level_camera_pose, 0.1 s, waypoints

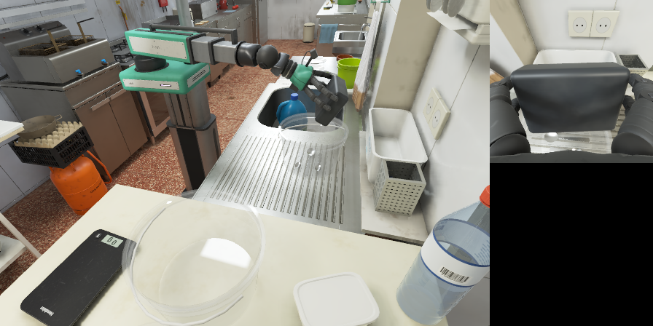R 268 358 821, 86 47 -21, -24 0 -97, 126, tips 18 -86 138, 18 87 138, -18 87 138, -18 -87 137. Camera 676, -4 61 79, 100 7 0
R567590455586547479476500403126t500500500i500500500m500500500r500500500

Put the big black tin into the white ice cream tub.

R581589451586547478476499403126t500523509i500458512m500464512r500534511
